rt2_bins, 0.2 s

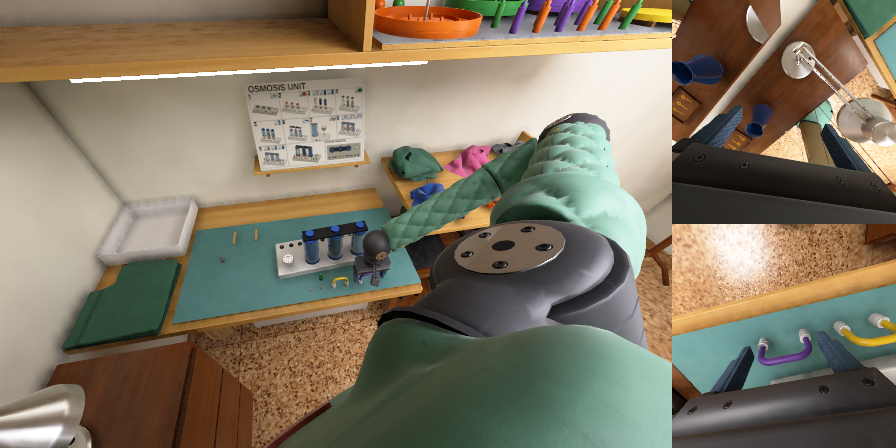R 396 -479 44, 8 -5 -100, 54 84 0, 89. L 470 494 514, 0 0 -100, 0 -100 0, 110. Base. Head -43 46. Camera 116 -55 840, 50 -47 -72, -68 -73 0

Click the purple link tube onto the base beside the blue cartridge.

0 128 128 128 128 128 129 50 128 128 128 128 128 128 0 128 128 128 128 128
